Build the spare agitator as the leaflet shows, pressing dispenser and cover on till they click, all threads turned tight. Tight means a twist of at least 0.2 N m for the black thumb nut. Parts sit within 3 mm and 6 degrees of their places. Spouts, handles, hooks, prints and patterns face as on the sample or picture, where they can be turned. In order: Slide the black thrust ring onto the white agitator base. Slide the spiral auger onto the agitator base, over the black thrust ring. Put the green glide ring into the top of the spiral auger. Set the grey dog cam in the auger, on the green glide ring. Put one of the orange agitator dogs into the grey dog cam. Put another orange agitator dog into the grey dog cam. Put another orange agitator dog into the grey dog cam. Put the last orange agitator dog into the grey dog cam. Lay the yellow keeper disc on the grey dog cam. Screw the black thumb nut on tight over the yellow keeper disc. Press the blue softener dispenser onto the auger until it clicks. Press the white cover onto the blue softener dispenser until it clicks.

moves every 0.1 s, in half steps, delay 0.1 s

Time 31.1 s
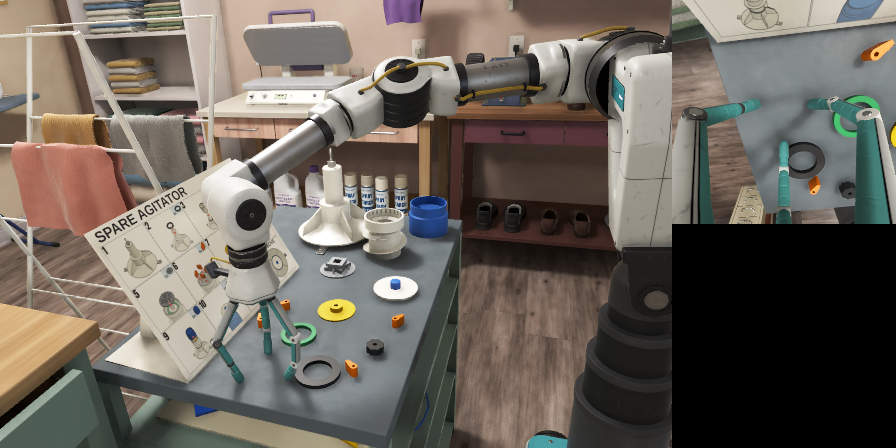C524 R461645427500600500585500552074t500457699i537522699m462522700e527543482

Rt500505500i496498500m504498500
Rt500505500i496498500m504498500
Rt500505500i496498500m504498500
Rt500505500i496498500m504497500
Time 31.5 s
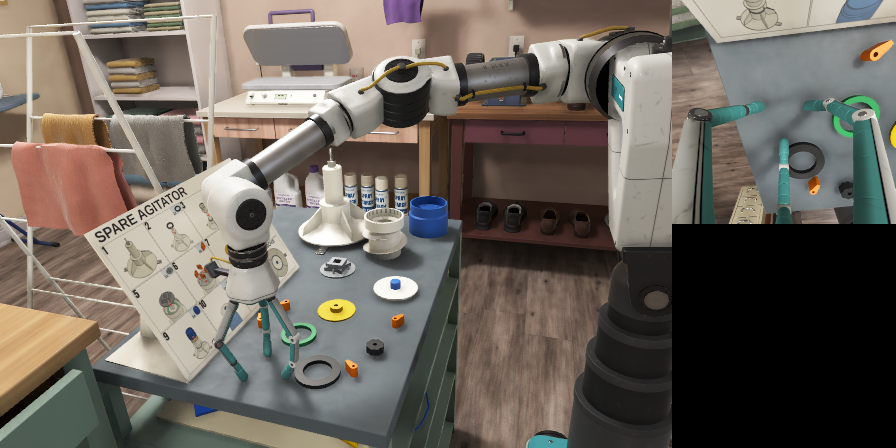C524 R461645428500600500585500552063t500464699i533519699m466520700e527543482

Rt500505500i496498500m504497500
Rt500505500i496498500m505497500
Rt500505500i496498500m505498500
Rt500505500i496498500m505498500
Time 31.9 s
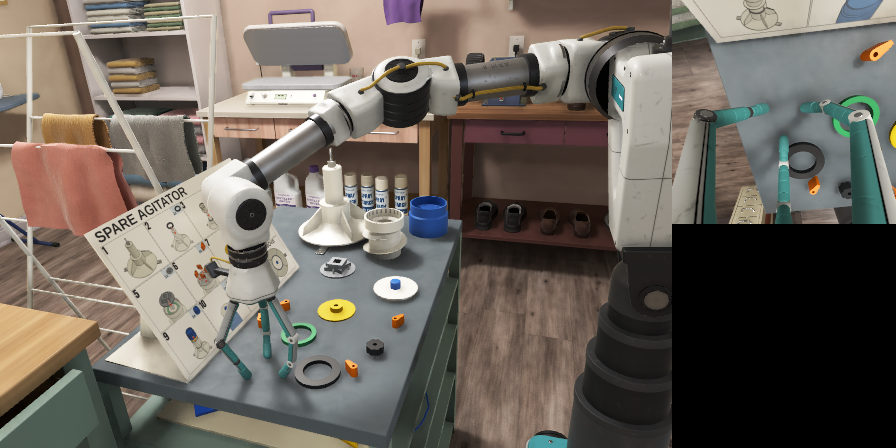C524 R461645428500600500585500552051t500470699i528516699m471516700e527543482

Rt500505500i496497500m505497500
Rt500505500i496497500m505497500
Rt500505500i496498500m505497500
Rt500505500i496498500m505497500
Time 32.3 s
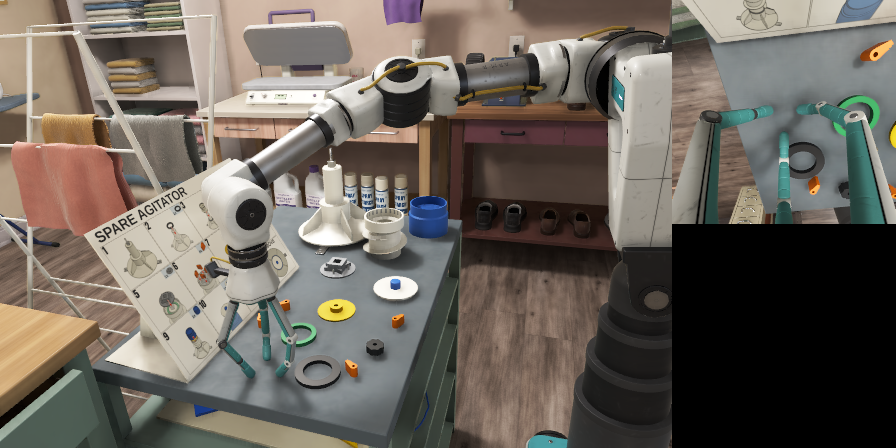C524 R461645428500600500585500552038t500477699i523513699m477513700e527543482

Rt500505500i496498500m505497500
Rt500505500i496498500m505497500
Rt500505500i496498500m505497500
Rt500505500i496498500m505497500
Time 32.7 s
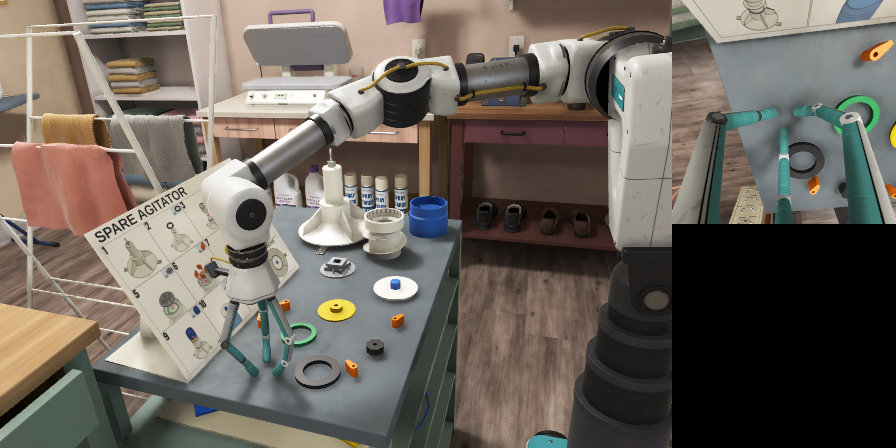C524 R461645428500600500585500552027t500483699i519511699m482510700e527543482

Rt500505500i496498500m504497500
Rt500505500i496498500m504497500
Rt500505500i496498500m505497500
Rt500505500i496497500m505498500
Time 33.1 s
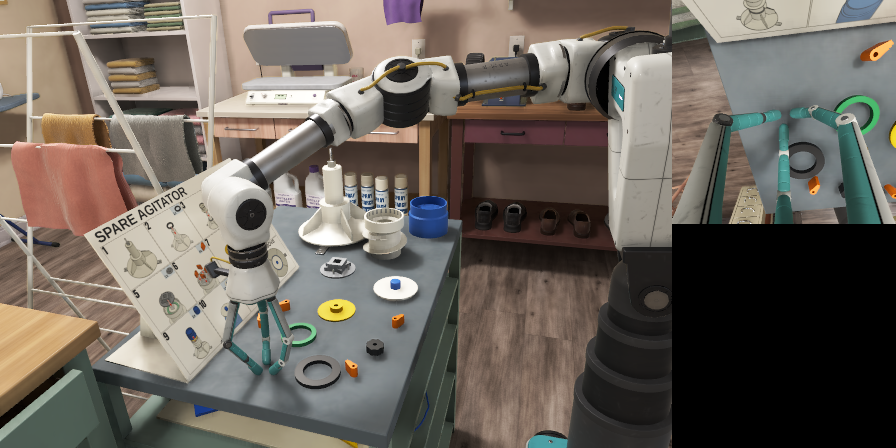C524 R461645428500600500585500552013t500490699i513508699m488506700e527543482

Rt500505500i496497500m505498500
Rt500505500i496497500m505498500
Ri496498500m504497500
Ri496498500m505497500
